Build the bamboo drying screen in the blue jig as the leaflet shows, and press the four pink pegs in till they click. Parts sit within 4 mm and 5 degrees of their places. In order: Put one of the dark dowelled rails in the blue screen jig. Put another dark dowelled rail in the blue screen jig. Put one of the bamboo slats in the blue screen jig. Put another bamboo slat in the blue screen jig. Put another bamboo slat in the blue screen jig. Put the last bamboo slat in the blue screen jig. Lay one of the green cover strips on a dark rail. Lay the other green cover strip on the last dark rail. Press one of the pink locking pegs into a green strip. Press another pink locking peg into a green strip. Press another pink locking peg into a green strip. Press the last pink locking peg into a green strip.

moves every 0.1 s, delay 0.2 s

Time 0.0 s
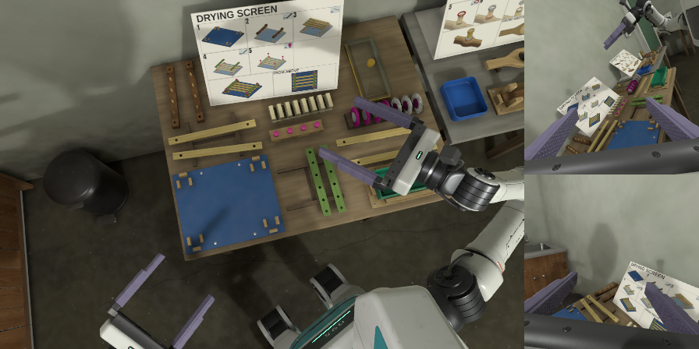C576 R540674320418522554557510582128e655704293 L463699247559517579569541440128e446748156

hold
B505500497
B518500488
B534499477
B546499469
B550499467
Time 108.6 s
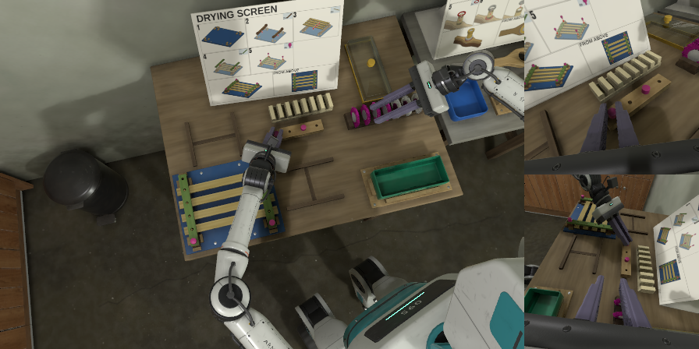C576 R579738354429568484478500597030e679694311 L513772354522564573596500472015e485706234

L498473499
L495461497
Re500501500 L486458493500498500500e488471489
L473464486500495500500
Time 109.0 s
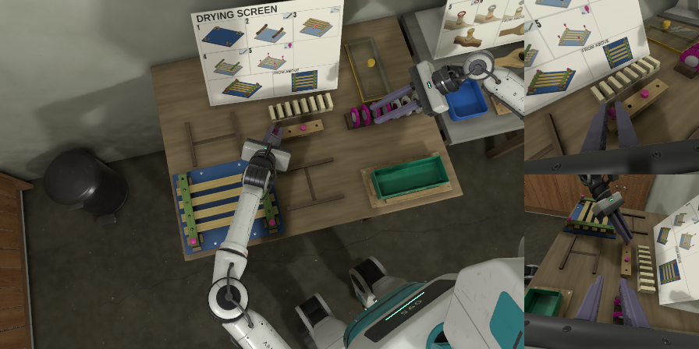C576 R579738354429568484478500597030e679694311 L512766354521564574596500472015e483703234

L462475480500493500500
L456488477500492500500
L453496477500491500500
L452499476500491500500
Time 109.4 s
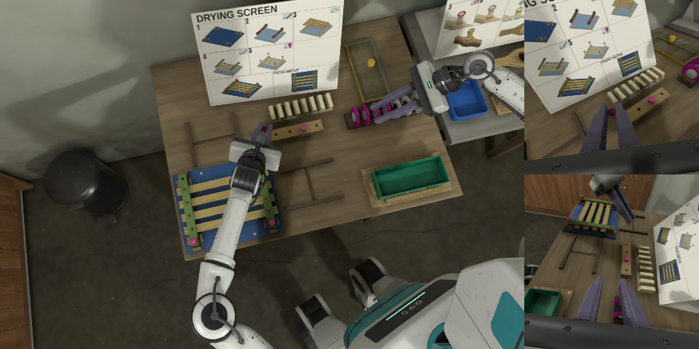C576 R579738354429568484478500597030e679694311 L502750349516564575598501478015e476691226

L452500475499491500500
L452500475499491500500
L452500476500491500500e489497475
L452501476500491500500e491496476
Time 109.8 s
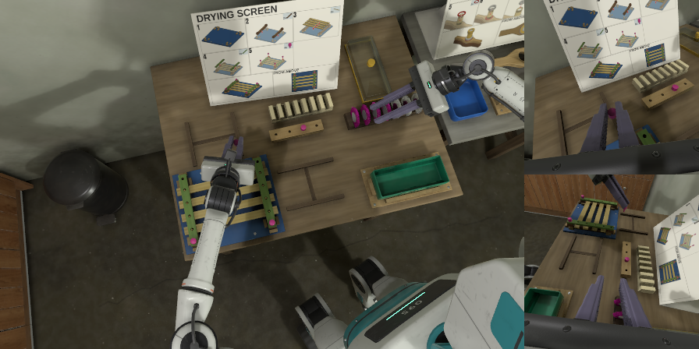C576 R579738354429568484478500597030e679694311 L481749338506564577600501492015e469689213

L453501475500491500500
L453501476500491500500
L456505478500492500500
L461512480500493500500
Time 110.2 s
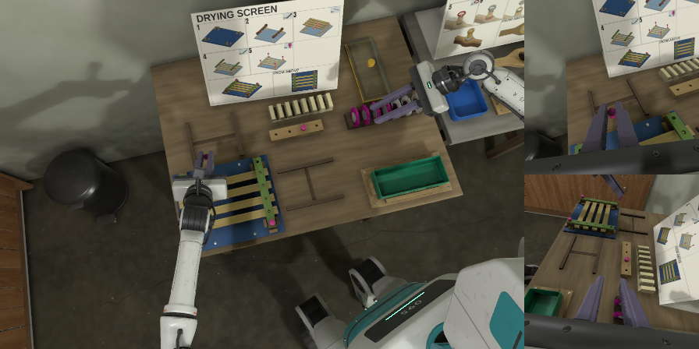C576 R579738354429568484478500597030e679695311 L460749327495564577600500506015e464689202

L472518485500495500500
L484521492500497500500
L493521497
L498516499500499501500
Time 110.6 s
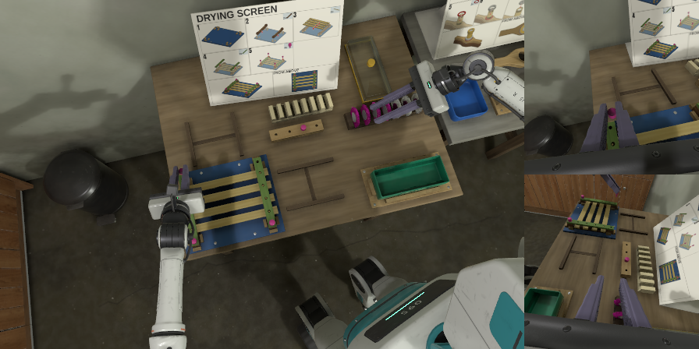C576 R579738353429568484478500597030e679695311 L443754318488564576599500515015e462692195

L499510500
hold
hold
hold
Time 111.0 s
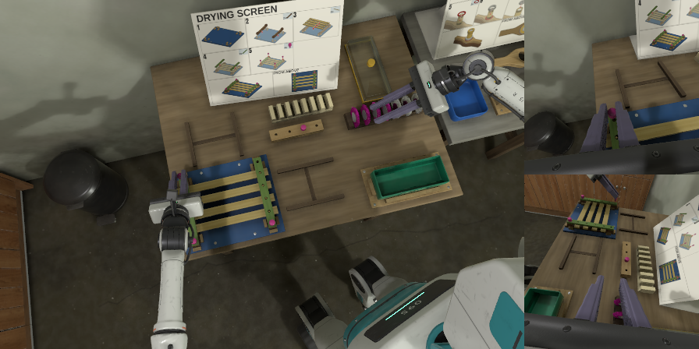C576 R579738354429568484478500597030e679695311 L441761318486564576598501517015e462695196

L500501500
L500504500499500499500
L500506500
L500506500500500500500
L500506500
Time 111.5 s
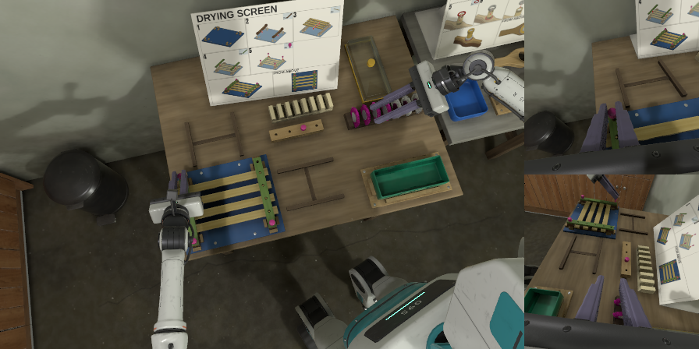C576 R579738354429568484478500597030e679695311 L441762318486564575598500517015e462695196

L500507499
L500509499
L500512498499500500500
L501514497498500499500
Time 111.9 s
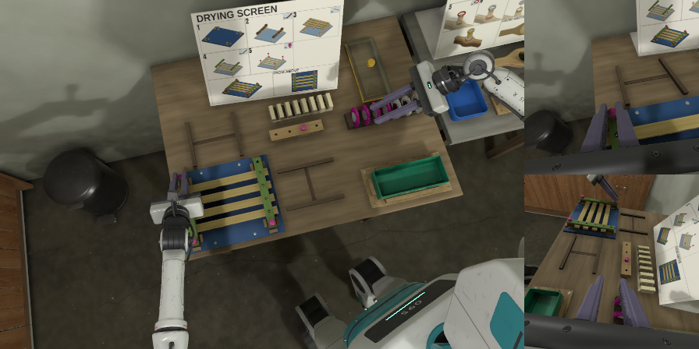C576 R579738353429568484478500597030e679695311 L441764317486564575598500517015e462696197

L501515497497500499500
L501515497
hold
hold
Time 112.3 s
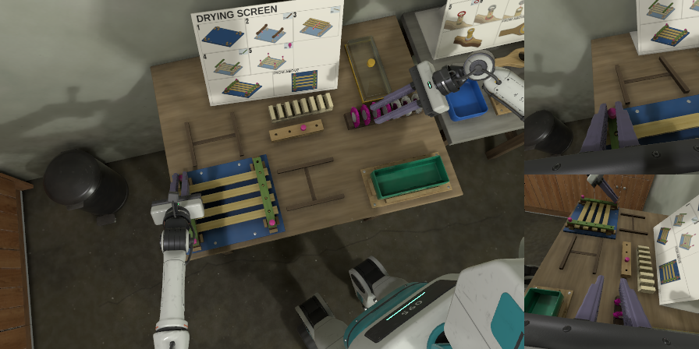C576 R579738353429568484478500597030e679695311 L441766317487564576598500517015e462697197

hold
L500505499498500500500e500496502
L500500500499500500500
L500499500
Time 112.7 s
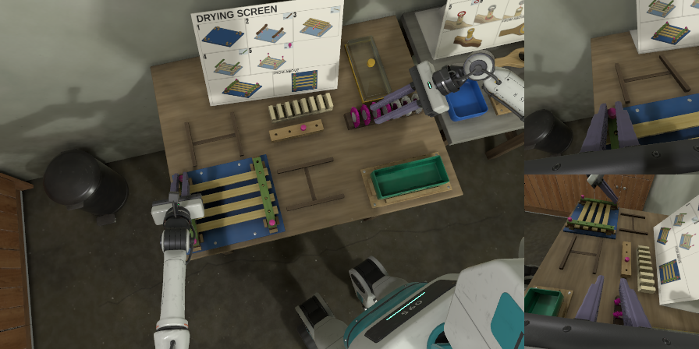C576 R579738353429568484478500597030e679695311 L441767317487564576598500517015e462698197

L500497500
hold
hold
hold
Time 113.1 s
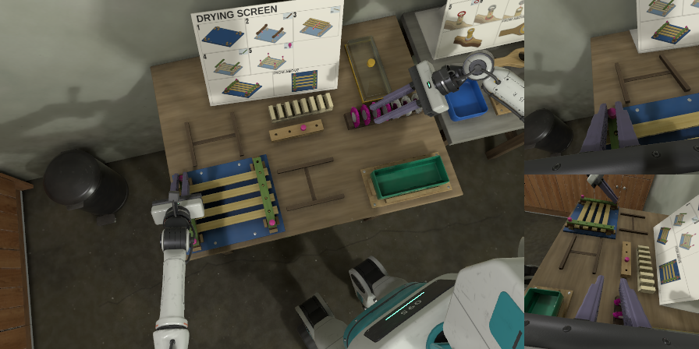C576 R579738354429568484478500597030e679695311 L441767317487565575598500517015e463696197

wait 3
L500499500
hold
hold
L500501500500500500514
L500502500
hold
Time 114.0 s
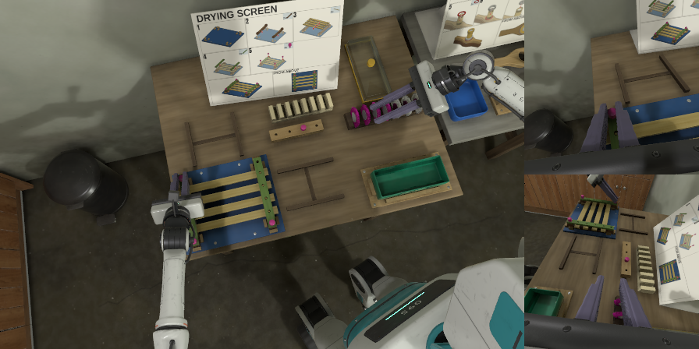C576 R579738354429568484478500597030e679695311 L441766317487565575598500517015e463696197

L500499499
L500488499
L502474501
L513464506500502500500
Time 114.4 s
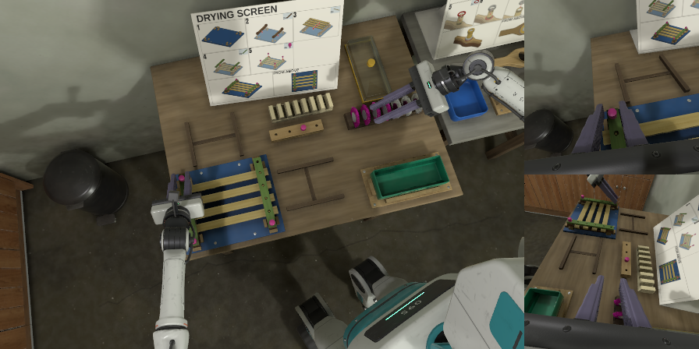C576 R579738354429568484478500597030e679695311 L441766317487565575598500517029e463696197

L525464510500505500500
L537474516500507500500
L547486521500509500500e505491516
L551495523500510500500e507493522
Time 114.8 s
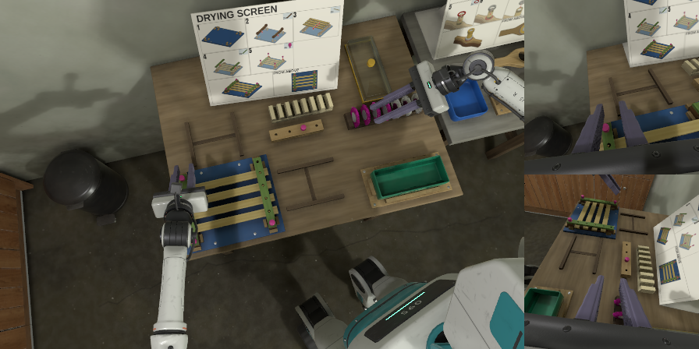C576 R579738353429568484478500597030e679695311 L448751320490564576599501513029e462691196

L552499523500509500500
L552501522500509499500
L552499522500510499500
L551500522500510500500
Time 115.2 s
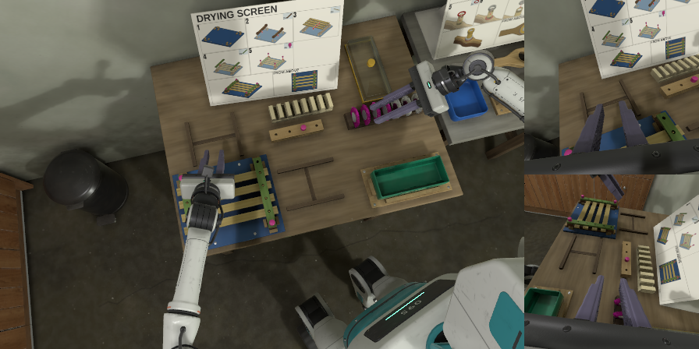C576 R579739354429569484478500597030e679695311 L471749330501564576600501499029e465688205

L552500523500509500500
L552501522500509500500e516499528
L552500522501510500500
L551499522501510500500
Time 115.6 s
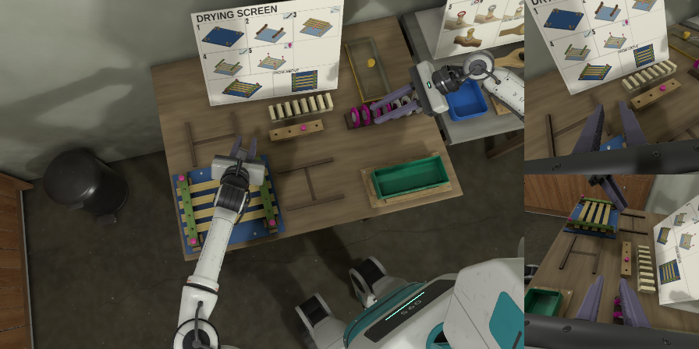C576 R579738354429569484478500597030e679695311 L494749340512565575599500484029e470689216

L551500522500509500500
L551501522500509500500
L550504521500509500500
L542512517500508500500
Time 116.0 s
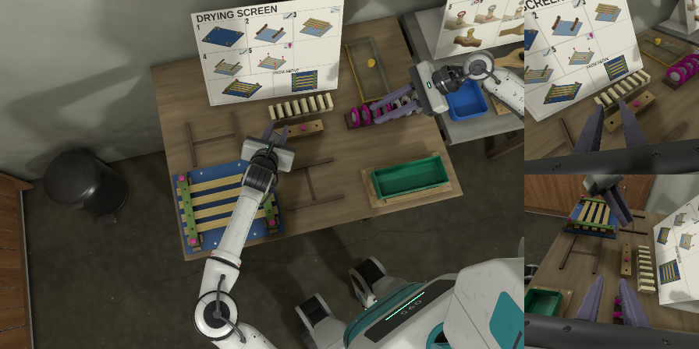C576 R579738354429569484478500597030e679695311 L516749350523565573595500470029e479690229

L532518513501506499500
L517521508501503499500
L506519503
L501511500
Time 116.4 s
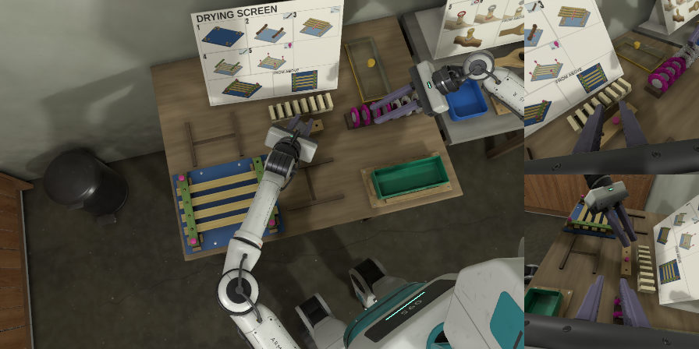C576 R579738354429569484478500597030e679695311 L533755357531564570592499460029e489697239

hold
L499500500
hold
L500502501
L501510502
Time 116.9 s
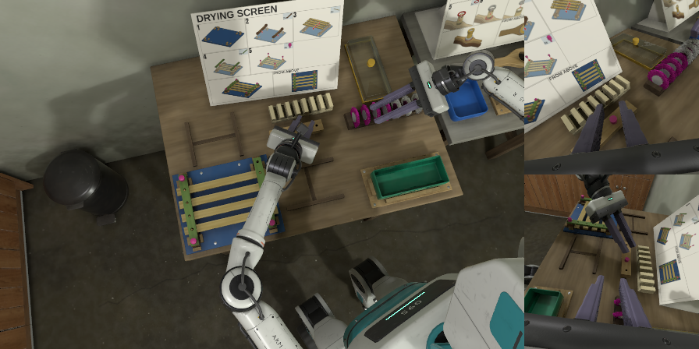C576 R579738354429568484478500597030e679695311 L534759357531564570592500460029e490700240

L502518504
L501522505
L501522504
L500518502
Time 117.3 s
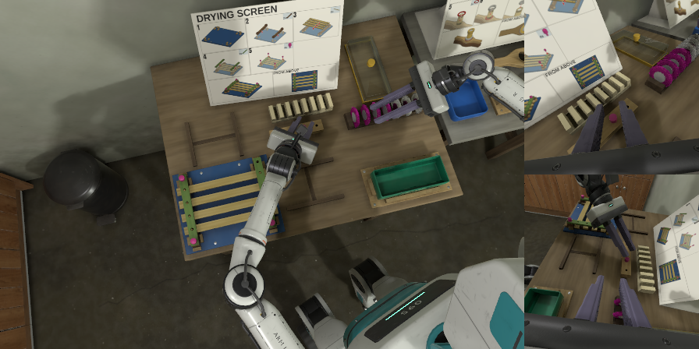C576 R579738354429568484478500597030e679695311 L534765359531564570592500460029e492703241

L501513500
L500507500
L500502500
hold
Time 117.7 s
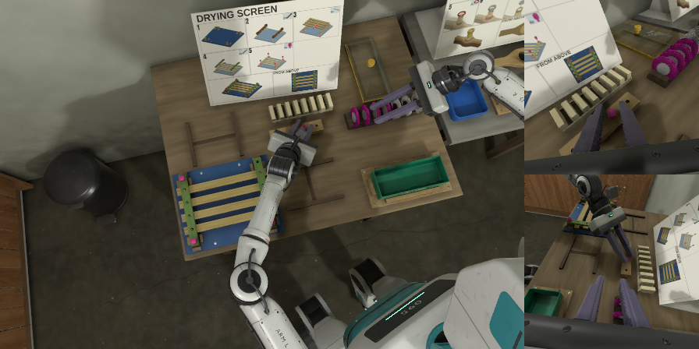C576 R579738354429568484478500597030e679695311 L535772359531564570592500460029e494709242

hold
L500500500500500501471
hold
hold
hold
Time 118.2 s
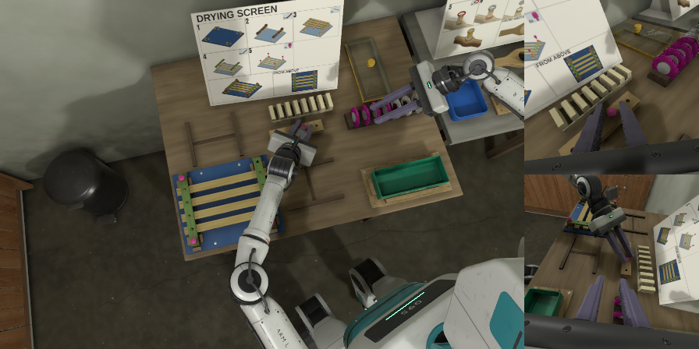C576 R579738354429568484478500597030e679695311 L534772359531564570592500460029e495709242

hold
hold
L500498500
L500490500500500499500
L498481498
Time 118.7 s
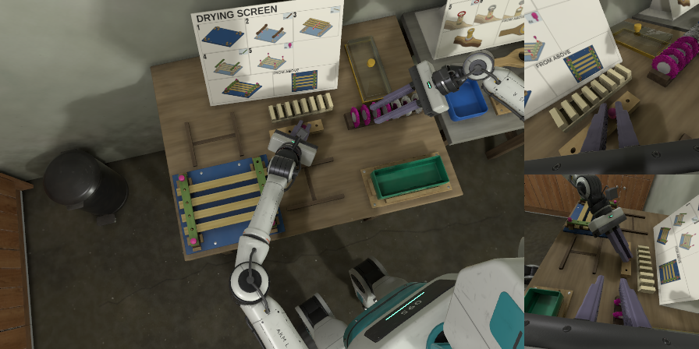C576 R579738354429568484478500597030e679695311 L535772359530564570592501460015e495709242

L489474491500498500500
L478473482500496500500e475468483
L467481474500494500500e470472476
L461492470499493500500e470478470
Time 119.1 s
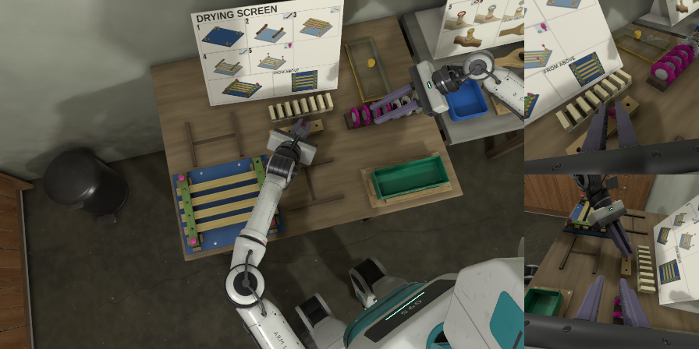C576 R579738354429568484478500597030e679695311 L533764358530564571592500461015e491703240

L460498468499493499500e472482468
L461500468499493500500e475488469
L464501471500494500500e479492471
L468501475500494500500e483496474
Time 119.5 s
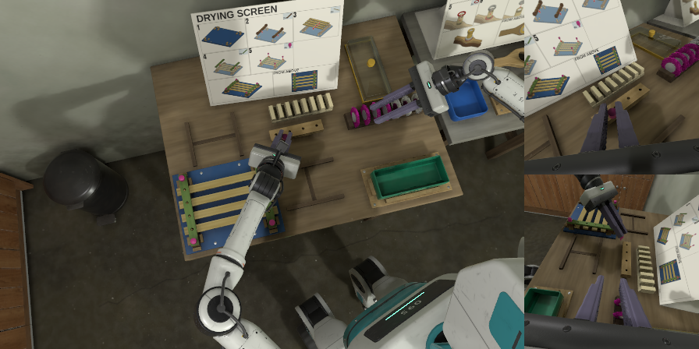C576 R579739354429568484478500597030e679695311 L517759345523564574596500471015e478692228

L473502480499495500500
L479502484499496500500
L486504489
L492505493500499500500
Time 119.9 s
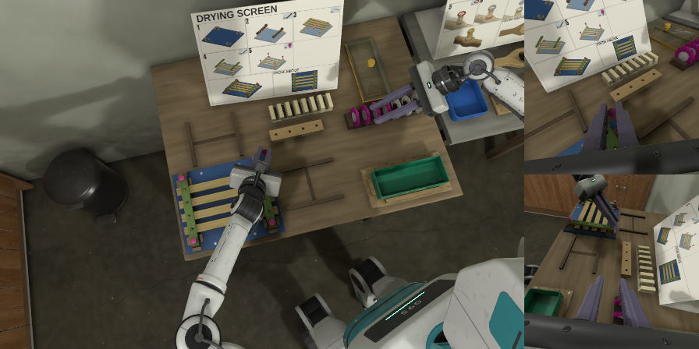C576 R579738354429568484478500597030e679695311 L502759334516564575598500480015e470690216

L496504497500499500500
hold
hold
hold
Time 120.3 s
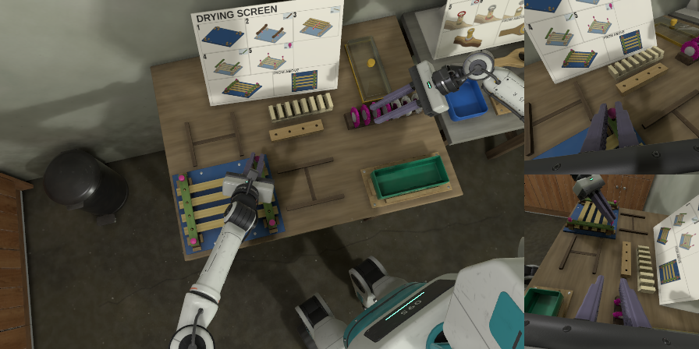C576 R579738354429568484478500597030e679695311 L498761331514564575598499482015e468691212

hold
L500501500
L500503500
L500506500
L500507500
L500507500
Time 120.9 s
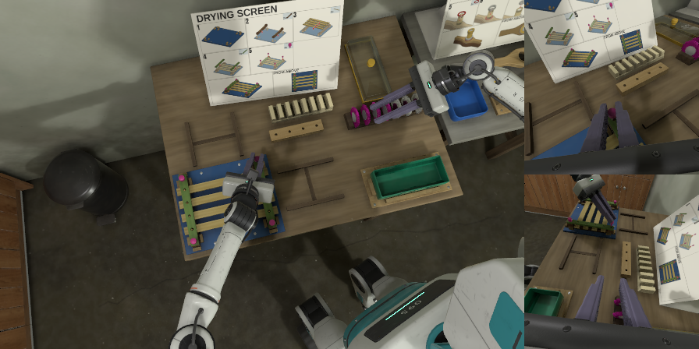C576 R579738354429568484478500597030e679695311 L498762331514564575598500482015e468692212

L500507500
L500508499
L500511498499500500500
L500514498498500500500
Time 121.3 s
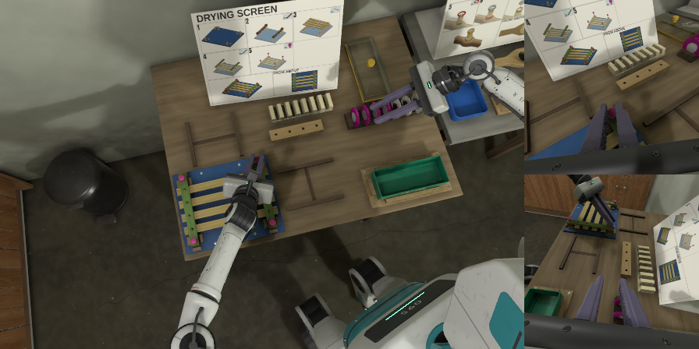C576 R579738353429568484478500597030e679695311 L498764331514564576598500482015e468694213

L500514497497500500500
L500514497
hold
L500512497
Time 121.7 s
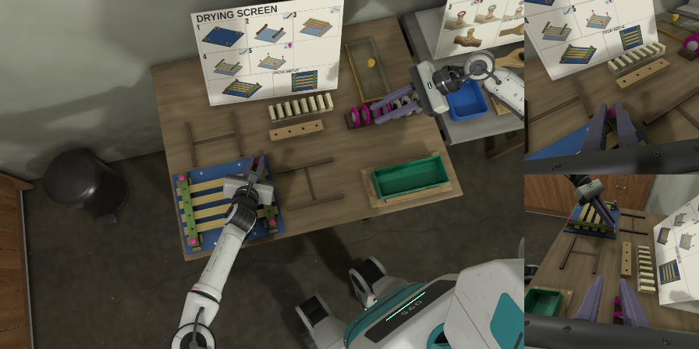C576 R579738353429568484478500597030e679695311 L498766331514564576598500482015e468695213

hold
L500508497
L500504499499500500500e501497502
L500500500
L500498501
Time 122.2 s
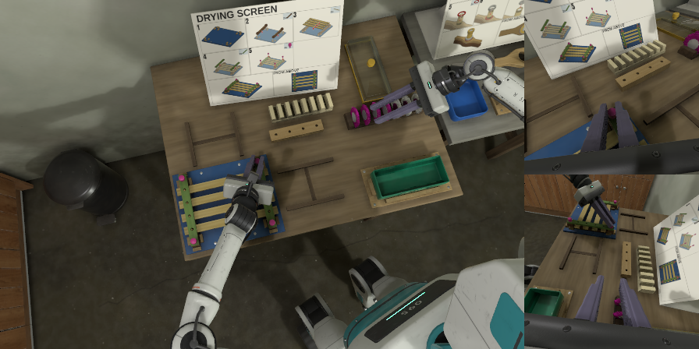C576 R579738353429568484478500597030e679695311 L498767331514564576598500482015e468696213

L500497501500500500500
hold
L500497500
hold
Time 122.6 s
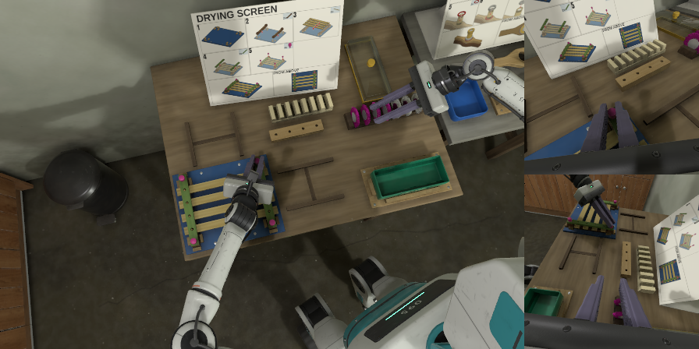C576 R579739354429568484478500597030e679695311 L498767331514565575598500482015e469694213

hold
L500501500500500500514
L500502500
hold
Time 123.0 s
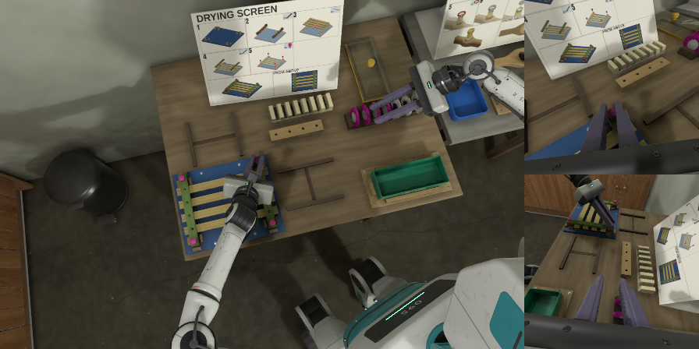C576 R579738354429568484478500597030e679695311 L498766331514564575598500482015e468694213

L500499500
L500487499
L499475496
L498468485e494477482
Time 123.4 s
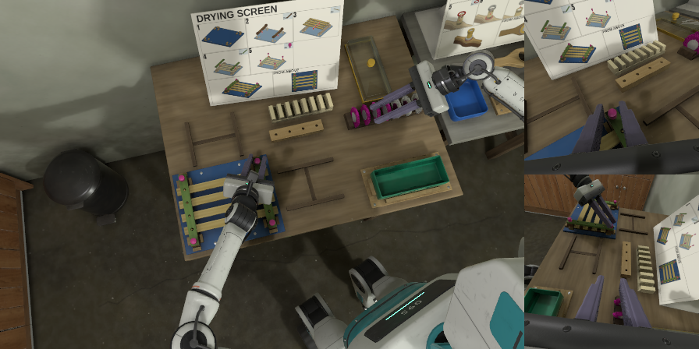C576 R579738354429568484478500597030e679695311 L498766331514564575598500482029e468694213

L498466472499501500500e491478472
L496472460e489483462
L495480453498501500500
L495485449498501500500
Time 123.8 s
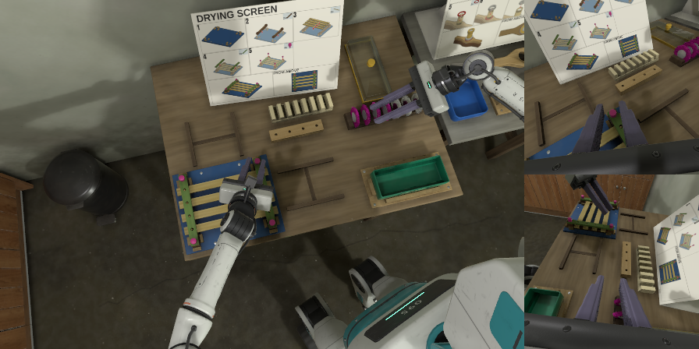C576 R579739354429568484478500597030e679695311 L497751322514564575598500481029e466686205

L495487448498501500500
L495488448498501501500
L495488449498501500500
L495489453498501500500
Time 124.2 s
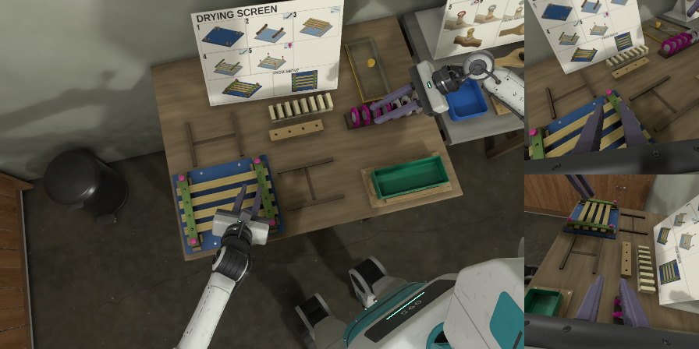C576 R579738354429568484477500597030e679695311 L494744300514566574598500481029e462683184

L496491459498501500500
L497493468498501500500
L498495477498501500500
L499498487
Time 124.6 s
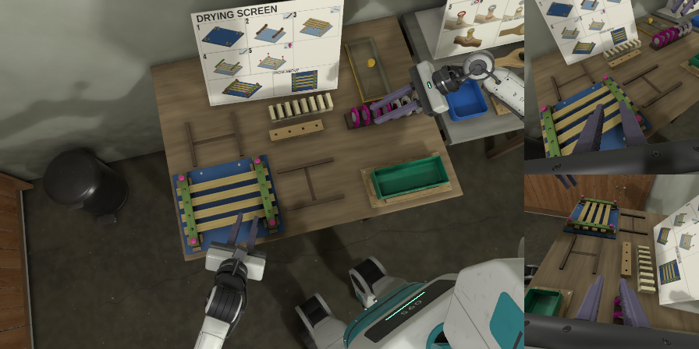C576 R579738353429568484477500597030e679695311 L493739281515567573598500480029e463687161

hold
hold
hold
hold
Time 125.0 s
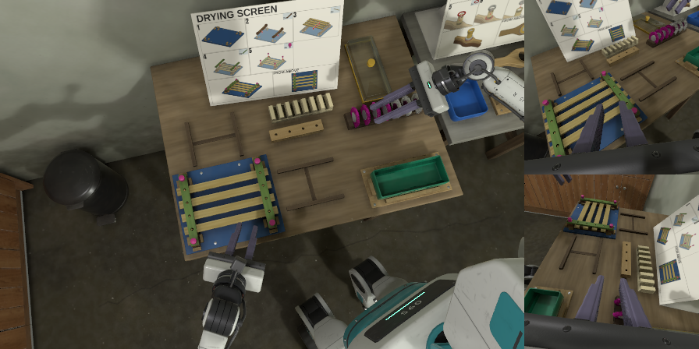C576 R579738354429568484478500597030e679695311 L492738276515568572598500479029e464689155

hold
L499501500
hold
hold
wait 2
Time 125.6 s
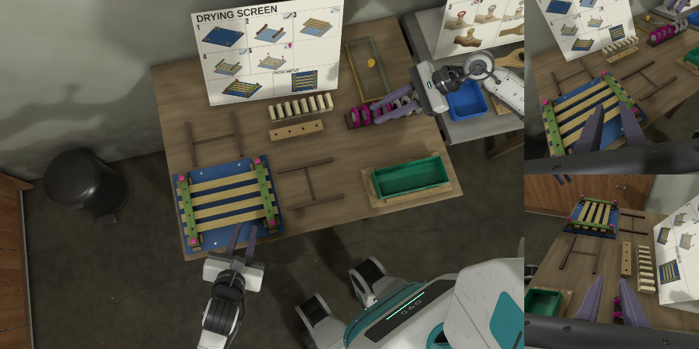C576 R579738354429568484478500597030e679695311 L492739276515568571598500479029e464689155

hold
hold
hold
hold
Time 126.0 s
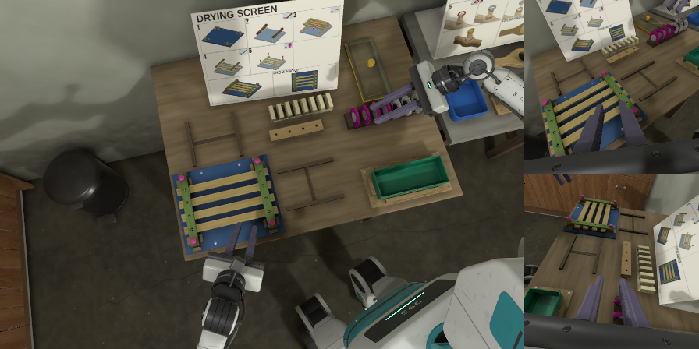C576 R579738354429568484478500597030e679695311 L492739276515568571598500479029e464689155

hold
hold
hold
hold
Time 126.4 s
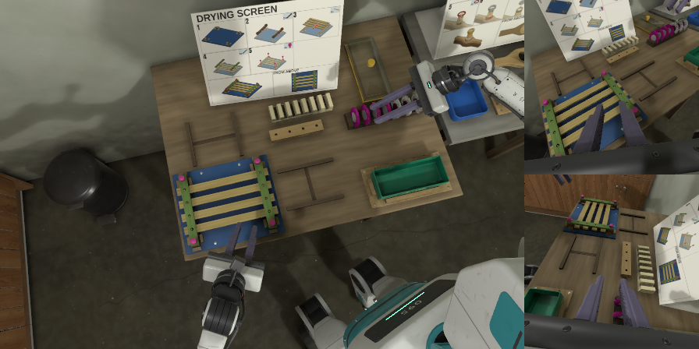C576 R579738354429568484478500597030e679695311 L492739276515568571598500479029e464689155

done
